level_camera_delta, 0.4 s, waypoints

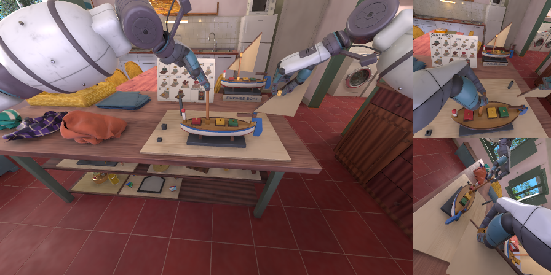R 287 180 536, 0 91 41, -99 -7 15, 1, tips 22 45 152, 24 75 154, 9 56 79. L -6 147 516, 60 80 3, 8 -2 -100, 0, tips 22 -42 154, 25 -68 156, 9 -56 78. Base. Camera 412, 0 61 80, 100 0 0

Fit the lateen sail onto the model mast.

R500500500500500500499t501507498i501494498m500500500 L500501500500500500513t500510499i498484499m500501506 B500500500
